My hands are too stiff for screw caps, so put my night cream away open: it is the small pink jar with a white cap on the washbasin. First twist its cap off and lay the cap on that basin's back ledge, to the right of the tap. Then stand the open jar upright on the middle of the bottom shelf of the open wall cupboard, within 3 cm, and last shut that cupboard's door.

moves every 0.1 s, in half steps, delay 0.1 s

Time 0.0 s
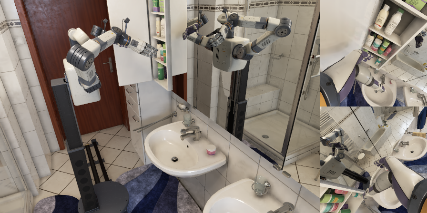C527 R479577603548548574576519438096t515488623i521606624m504606625r487607622l472604602e407564508 L433584670569554452448490415096t515512623i521394624m504394625r487393622l472396602e371585747

hold
R500506500 L500506500
R500520500e500518500 L500520500e500518500
R500536500e500536500 L500536500e500536500
R500548500e500546500 L500548500e500546500
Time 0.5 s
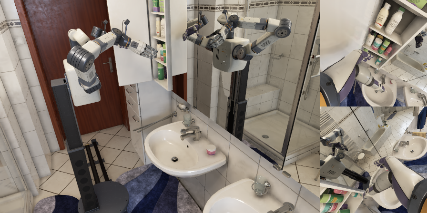C527 R479580603548548574576519438096t515488623i521606624m504606625r487607622l472604602e407565508 L433587670569554452448490415096t515512623i521394624m504394625r487393622l472396602e371587747

R502550501e501546498 L502550501e499546502
R502544501e500542500 L502544501e500544500
R500532500e499540502 L500532500e501538498
Re497524501 Le501522498
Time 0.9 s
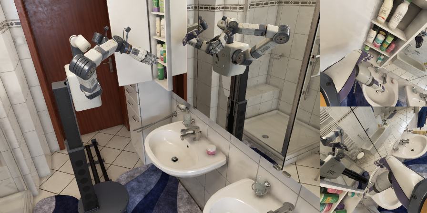C527 R479590603548548574576519438096t515488623i521606624m504606625r487607622l472604602e407575508 L433597670569553452448490415096t515512623i521394624m504394625r487393622l472396602e371596747

hold
hold
hold
R500502500
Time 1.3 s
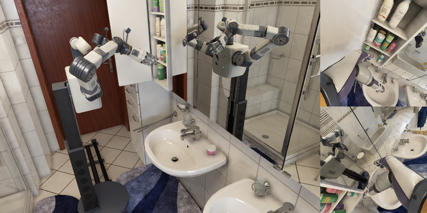C527 R479591603548548574576519438096t515488623i521606624m504606625r487607622l472604602e407578508 L433597670569554452448490415096t515512623i521394624m504394625r487393622l472396602e371599747

hold
B500494503
B500484509
B500472516
B499461522
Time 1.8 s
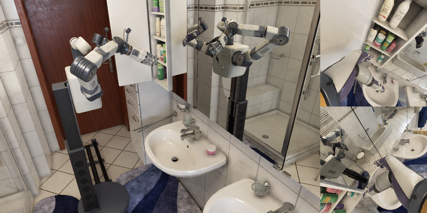C527 R480591603547548574577519439096t515488623i521606624m504606625r487607622l472604602e409578506 L433597670570553452449490415096t515512623i521394624m504394625r487393622l472396602e371599744

B498451526
B498444530
B496439534
B494436536
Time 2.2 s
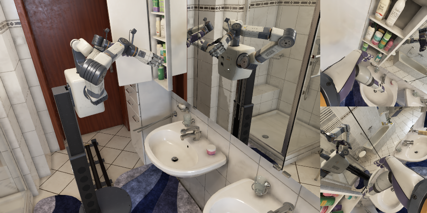C527 R489591594541548577581519445096t515488623i521606624m504606625r487607622l472604602e425578493 L437597657573553458456490411096t515512623i521394624m504394625r487393622l472396602e369599727

B493436536
B491438535
B489440534
B489445531
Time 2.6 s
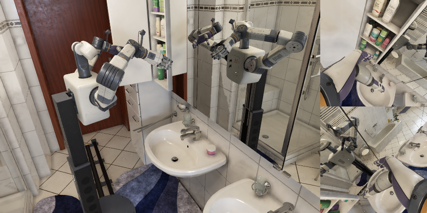C527 R501591582532548581587519454096t515488623i521606624m504606625r487607622l472604602e448578475 L442597639577553466466490407096t515512623i521394624m504394625r487393622l472396602e366599702

B490453527
B490461523
B492472517
B495483510
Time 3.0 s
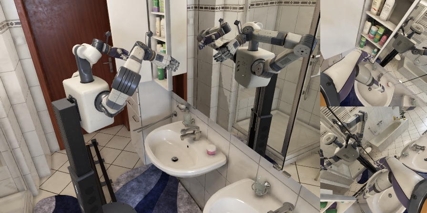C527 R509591572525548584590520462096t515488623i521606624m504606625r487607622l472604602e465578462 L446597624580554473474490404096t515512623i521394624m504394625r487393622l472396602e364599681

B498493503
B499496494
B497493483
B495486470
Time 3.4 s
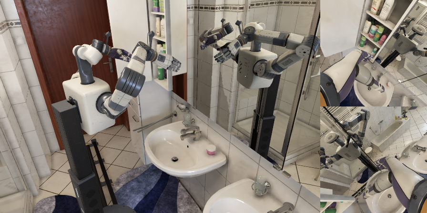C527 R510591570524548584591519463096t515488623i521606624m504606625r487607622l472604602e468578458 L446597621580553474475490404096t515512623i521394624m504394625r487393622l472396602e365599676

B494479458
B494474448
B493469439
B493464432
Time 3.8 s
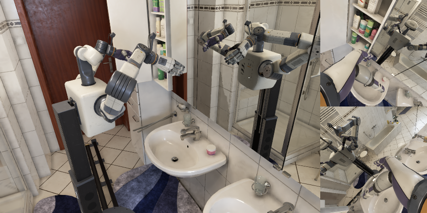C527 R515591548534548581586519452096t515488623i521606624m504606625r487607622l472604602e461578441 L458597606577553464464490407096t515512623i521394624m504394625r487393622l472396602e384599670

B495462428
B497460425
B500460424
B502460424
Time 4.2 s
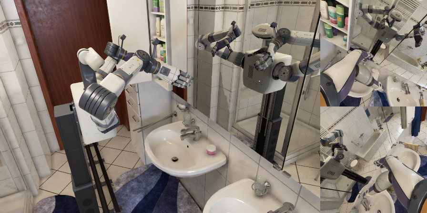C527 R522591505550548572574519435096t515488623i521606624m504606625r487607622l472604602e445578413 L478597574567554449445490417096t515512623i521394624m504394625r487393622l472396602e419599653

B503463429
B505466434
B506471441
B506476450
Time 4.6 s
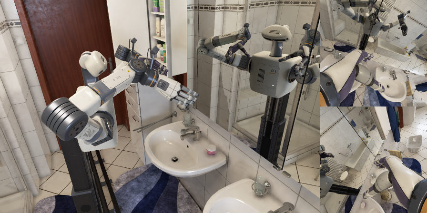C527 R522592461565548559558520421096t515488623i521606624m504606625r487607622l472604602e427578389 L495597538554554436428490431096t515512623i521394624m504394625r487393622l472396602e454599629

B506482462
B505487472
B503493485
hold
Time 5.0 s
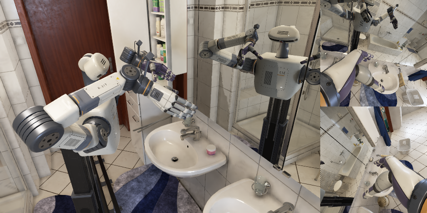C527 R519591438572548551547520414096t515488623i521606624m504606625r487607622l472604602e416578378 L502597518546554429420490441096t515512623i521394624m504394625r487393622l472396602e473599613

hold
hold
hold
hold
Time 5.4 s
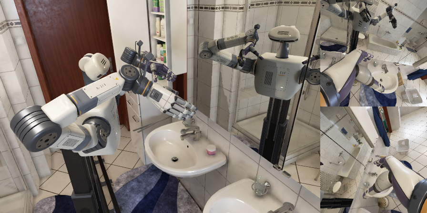C527 R519591438572548550547519414096t515488623i521606624m504606625r487607622l472604602e416578378 L502597518545553429420490441096t515512623i521394624m504394625r487393622l472396602e474599612

hold
E507498
E529491
E562480
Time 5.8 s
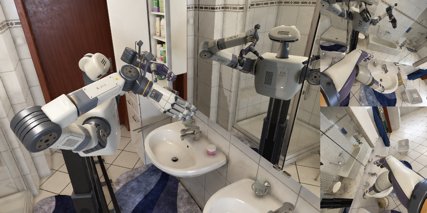C527 R519591437572548550547519414096t515488623i521606624m504606625r487607622l472604602e416578378 L503597517545554429420490441096t515512623i521394624m504394625r487393622l472396602e474599612

E593470
E612464
E611464
E591471
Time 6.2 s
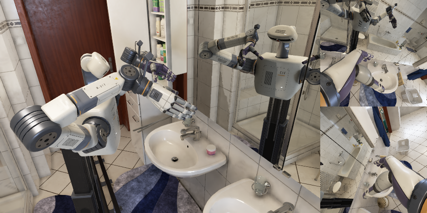C527 R519591438572548550547519414096t515488623i521606624m504606625r487607622l472604602e416578378 L502597518545553429420490441096t515512623i521394624m504394625r487393622l472396602e474599612

E557482
hold
hold
hold
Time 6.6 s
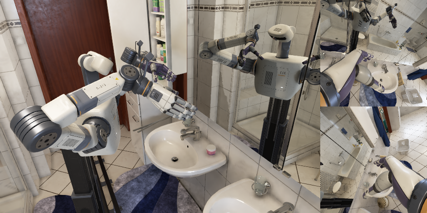C527 R519591438572548550547519414096t515488623i521606624m504606625r487607622l472604602e416578378 L502597517545554429420490441096t515512623i521394624m504394625r487393622l472396602e474599612

hold
hold
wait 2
Lr500502500
Li501500500m501500500r500520501l501508504
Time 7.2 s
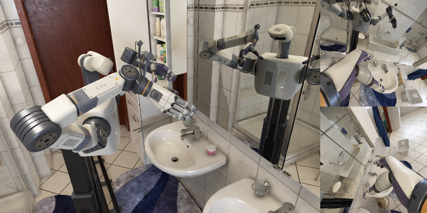C527 R519591438572548550547519414096t515488623i521606624m504606625r487607622l472604602e416578378 L502597517545554429420490441096t515512623i521394624m504394625r487393622l472396602e474599612

Li502500500r501551487l503537506
Li502500500m502500500r502561457l507560486
Lr502539448l506551460
Lr502513465l506523456
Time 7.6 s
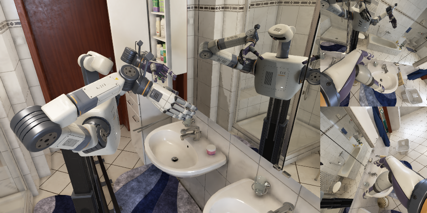C527 R519591438572548550547519414096t515488623i521606624m504606625r487607622l472604602e416578378 L502597517545554429420490441096t515512623i523395624m506394625r489456592l475451598e474599612

Lr501500486l501503473
Lr500500495l500500492
Ll500500498
Rr500499500 Ll500500498
Ri501500500m501500500r500480501l501492504
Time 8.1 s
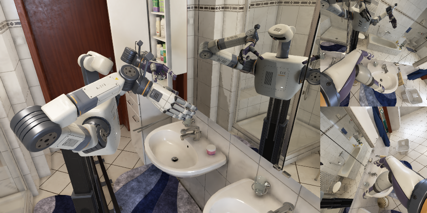C527 R519591438572548550547519414096t515488623i521606624m504606625r487607622l472604602e416578378 L502597517545554429420490441096t515512623i523394624m506394625r490460567l479461562e474599612

Ri502500500m502500500r501448487l503463506
Ri502500500r502439457l507440486
Rr502461448l506449460
Rr502489463l507477456
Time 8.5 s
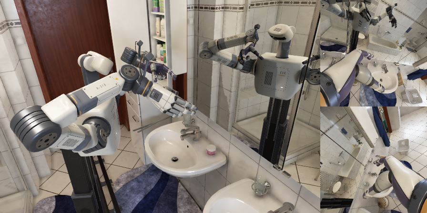C527 R519591438572548550547519414096t515488623i523605624m506606625r489552604l472561606e416578378 L502597517545554429420490441096t515512623i523394624m506394625r490460566l479461560e474599612

Rr501499489l501497473
Rr500500498l500500490
R500502500r500500498l500501497 L498502499499500502500
R499510502499496502500r500501497l500500499 L495512490496504510500
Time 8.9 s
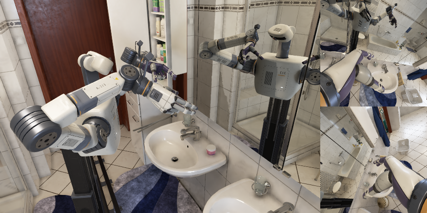C527 R519591438572548550547519414096t515488623i523606624m506606625r490540569l479539561e416578378 L502597517545554429420490441096t515512623i523394624m506394625r490460566l479461560e474599612

R499520504497492503500r500500498l500500499 L492528479491510522500
R499538504496484507500 L485552463481518539500
R499554507494478510500 L480572447475524555500
R499564510492474512500 L475580441471526563500
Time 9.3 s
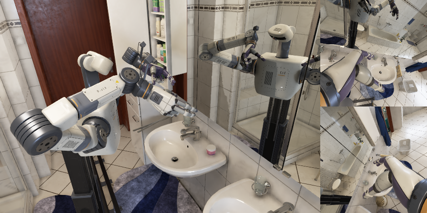C527 R518596439568551553551519416096t515488623i523606624m506606625r490540567l479539560e417581376 L499603513532554422419473448096t515512623i523394624m506394625r490460566l479461560e477603611

R499564510491474513500 L474576442471526563500
R498562509491474513500 L471568448470524564500
R496560510492474512500 L469556454470522564500
R495560512494474510500 L466544460469520563500
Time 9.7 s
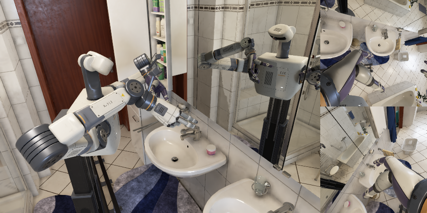C527 R517610441551560561565520426096t515488623i523606624m506606625r490540566l479539560e421589370 L492619500493542409435429473096t515512623i523394624m506394625r490460566l479461560e484619610

R496562510494474510500 L465536464467518564500
R496562510495474509500 L467526468468514567500e501580498
R496562510496472507500 L470518474468512567500e496584499
R496562510498470506500 L476512479469510566500
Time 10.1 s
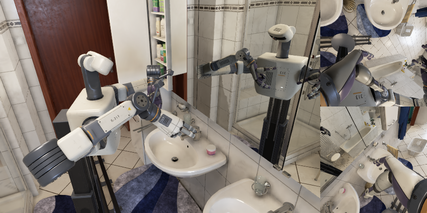C527 R516623444534566567576522439096t515488623i523606624m506606625r490540566l479539560e425598365 L484626492468510406475403499096t515512623i523394624m506394625r490460566l479461560e486636608

R496562510500468506500 L482508484467510564500
R494564510502468504500 L489504488466508566500
R494562510502468501500 L497500495469508566500
R492562515501468498500 L503498500469506566500
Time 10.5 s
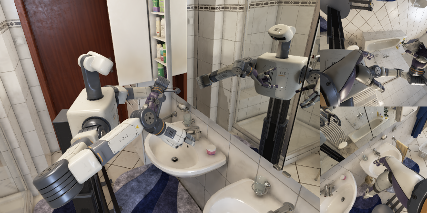C527 R514637446515567572588525459096t515488623i523606624m506606625r490540566l479539560e430613360 L479626489467470410524405522096t515512623i523394624m506394625r490460566l479461560e484656607

R492560515504468498500 L509496505469504566500
R488560516505468497500e524640500 L515500510470502567500
R485560517505470494500e516648509 L521506513470502567500
R483560520508472491500e500624518 L528514517470502567500
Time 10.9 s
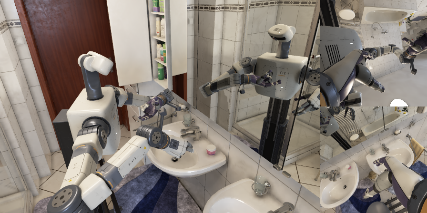C527 R512650449498565576595524482096t515488623i523606624m506606625r490540566l479539560e434636358 L482624490487439421566436539096t515512623i523394624m506394625r490460566l479461560e476675604

R482560521509472489500e486604522 L534518522469500569500
R479556524509472487500 L537524527470498567500
R479554524509474487500 L542532531472498566500
R479554527510478485500 L545544537472496568500
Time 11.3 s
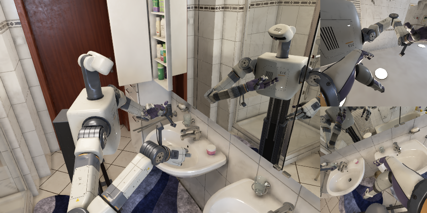C527 R508662454487561578599517504096t515488623i523606624m506606625r490540566l479539560e432660363 L491627495522426436587485548096t515512623i523394624m506394625r490460566l479461560e461692600

R478554528512480484500 L547556541473494570500
R479554527512482484500 L545566545475492568500
R485556524513484485500 L547572549476488567500
R493560520514486491500 L546582554477486568500
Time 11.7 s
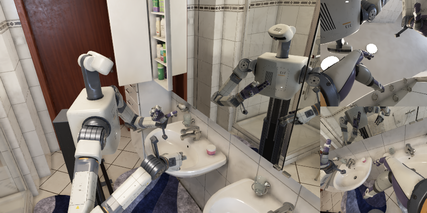C527 R503674460481556581598504520096t515488623i523606624m506606625r490540566l479539560e425675369 L503639504561437452579538549096t515512623i523394624m506394625r490460566l479461560e439704596

R498564517514488493500 L546588557479486569500
R504566514512488495500 L548594558480484571500
R507564514511490496500 L548594558483484568500
R509564511511492499500 L548598561483482568500
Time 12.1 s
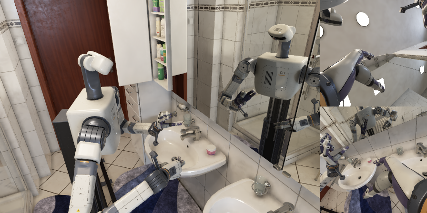C527 R502687464476549584595496530096t515488623i523606624m506606625r490540566l479539560e420686377 L514659517590471467543578546096t515512623i523394624m506394625r490460566l479461560e418709593

R511564509513492501500 L549596562484482566500
R511566509511492502500 L551598563486482568500
R511564509510492504500 L554594563487482566500
R513564509512492505500 L557594566489482565500
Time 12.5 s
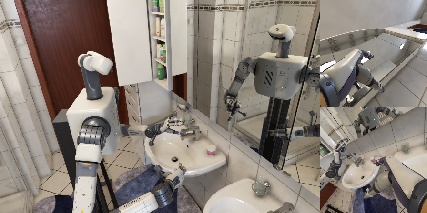C527 R504700466471541586593493535096t515488623i523606624m506606625r490540566l479539560e420695385 L525682531597515479494592538096t515512623i523394624m506394625r490460566l479461560e405710587

R516564509512490505500 L558592567491484564500
R518564510513488506500 L563590568493484566500
R518564510513488509500 L566588571494482564500e562518469
R518566510514486512500 L569588574499482565500e582514476
